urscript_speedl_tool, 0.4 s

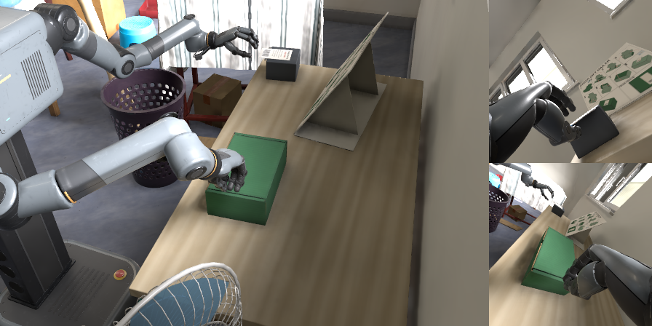R -57 768 835, 8 99 12, 55 -14 82, 0, tips 17 42 123, 24 51 124, 6 50 124, -13 51 121. L 12 840 1640, 84 51 -17, -50 86 10, 30, tips 17 -23 124, 26 -70 124, 6 -70 124, -15 -71 121. Base. Camera 926, -1 64 76, 100 2 0

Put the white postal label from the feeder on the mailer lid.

speedl(in_tool([0.000, 0.000, 0.000, 0.00, 0.00, 0.00]), a=5) # right
rq_move(255) # right
set_thumb([-0.004, -0.020, 0.008]) # right
set_index([0.002, 0.012, 0.005]) # right
set_middle([0.000, 0.003, 0.003]) # right
set_ring([0.000, 0.000, 0.000]) # right
speedl(in_tool([0.003, -0.028, 0.071, 0.02, 0.00, 0.00]), a=5) # left
rq_move(175) # left
set_thumb([0.000, 0.000, 0.000]) # left
set_index([0.000, 0.000, 0.000]) # left
set_middle([0.000, 0.000, 0.000]) # left
set_ring([0.000, 0.000, 0.000]) # left
set_base([0.000, 0.000, 0.000])
